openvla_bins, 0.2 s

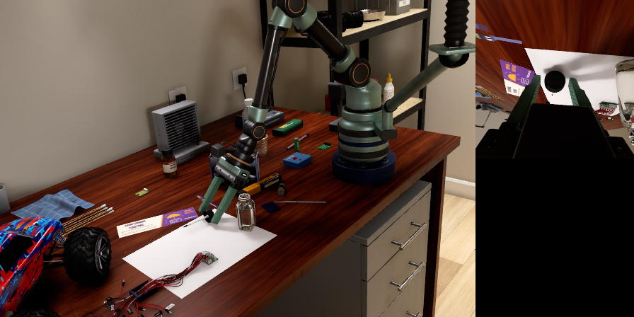R -69 135 1153, -47 88 7, 59 38 -71, 46. Camera 579, -10 -92 -38

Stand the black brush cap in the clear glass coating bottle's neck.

129 128 129 123 123 138 67
